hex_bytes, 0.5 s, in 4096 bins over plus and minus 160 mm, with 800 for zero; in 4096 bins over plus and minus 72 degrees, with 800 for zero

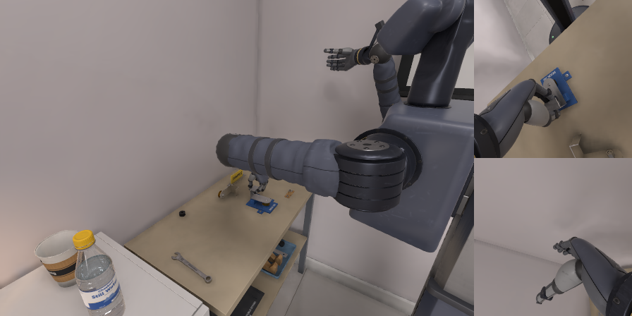R 394 -9 1093, -86 -6 50, 47 26 84, 96, tips 15 -12 123, 21 106 124, 4 106 125, -13 107 122, -28 104 102. L 64 536 893, -30 90 33, -83 -42 37, 1, tips 15 -38 124, 24 -55 125, 7 -54 125, -10 -43 56, -22 -42 51. Base. Camera 603, -1 39 92, 100 1 0

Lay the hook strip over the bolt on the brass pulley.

8008008008008008000008008008008008008008008008008008008008008008007E07E8823807819839FFF800800800800800800800800800800800800800800800800800800
